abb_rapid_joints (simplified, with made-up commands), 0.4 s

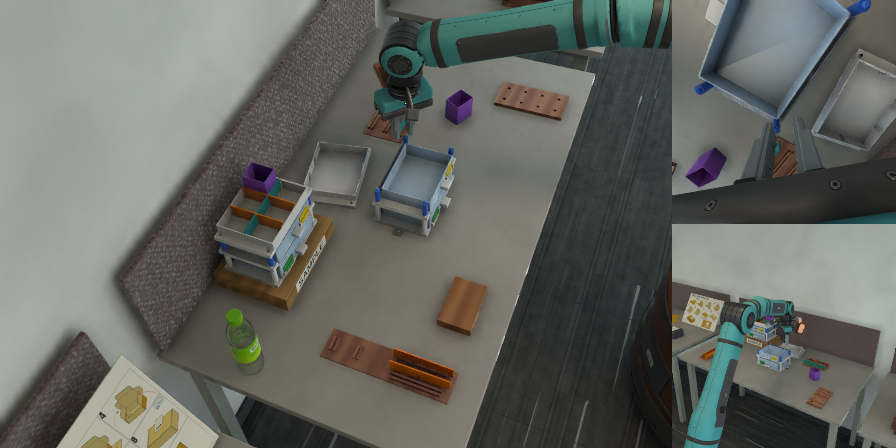R joints -30 29 78 -3 71 55, 823 434 787, 4 -3 -100, 41 91 -1, 20. Camera 94 1246 1860, 48 -39 -78, -70 -71 -8
MoveAbsJ [-30.3,29.4,77.9,-2.6,71.1,55.2], v10, fine, tool0;
g_MoveTo 20.0;

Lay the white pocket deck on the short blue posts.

MoveAbsJ [-29.2,36.2,70.6,-1.5,72.5,73.6], v150, fine, tool0;
